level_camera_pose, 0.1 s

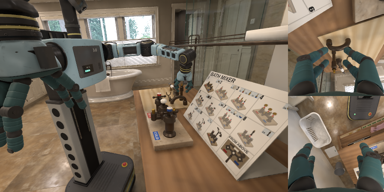R -187 112 212, 0 100 0, 29 0 96, 112, tips 19 -66 131, 19 66 131, -19 66 131, -19 -66 131. L 228 268 783, 3 92 39, -98 -5 19, 36, tips 18 26 131, 19 -26 131, -19 -26 131, -19 26 131. Base. Camera 416, -2 36 93, 100 7 0
R453528303500600500529500596112t500500500i500500500m500500500r500500500 L557567446503592539402495519036t500500500i500500500m500500500r500500500 B500500500

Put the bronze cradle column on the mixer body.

L562567464502589546400498509037
